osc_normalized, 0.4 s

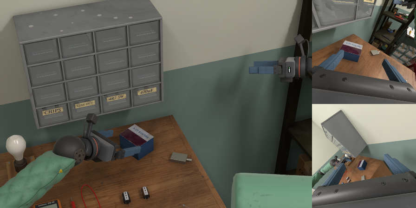R 814 -339 272, 54 83 -15, 73 -55 -40, 110. L 775 111 131, 41 -81 -42, -88 -47 5, 110. Camera -384 370 1176, 76 -24 -61, -32 -95 -2

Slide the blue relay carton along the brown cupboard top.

[0.000, 0.000, 0.000, 0.000, 0.000, 0.000, -1.00, 0.067, 0.073, -0.199, 0.080, 0.012, 0.044, -1.00]
